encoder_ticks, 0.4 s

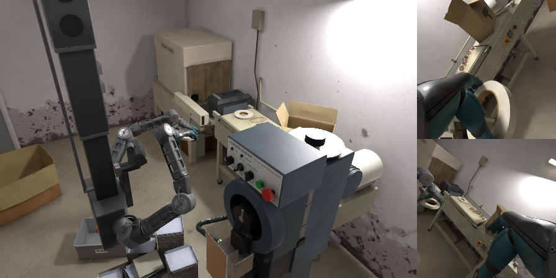R joints 121 21 -51 87 -107 103 -137, 457 -37 1185, 32 9 -94, 88 34 34, 96, tips 15 -12 123, 21 104 125, 4 106 125, -13 107 122. L joints -50 135 55 58 112 -61 -19, 695 451 924, 9 25 -96, -94 35 0, 96, tips 15 24 117, 22 -115 119, 4 -113 122, -12 -110 121. Torso joints 21. Base. Camera -132 -1344 2076, 42 75 -51, 87 -49 0
3427,2284,1465,3034,834,3220,484,96,15,-12,123,21,104,125,4,106,125,-13,107,122,1480,3580,2669,2705,3318,1354,1835,96,15,24,117,22,-115,119,4,-113,122,-12,-110,121,21,0,0,2048

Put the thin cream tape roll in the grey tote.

3426,2284,1465,3034,833,3220,484,96,15,-11,124,21,106,125,4,106,126,-13,107,122,1479,3580,2669,2705,3318,1354,1834,96,11,11,121,21,-106,122,5,-100,125,-11,-103,123,21,0,0,2048
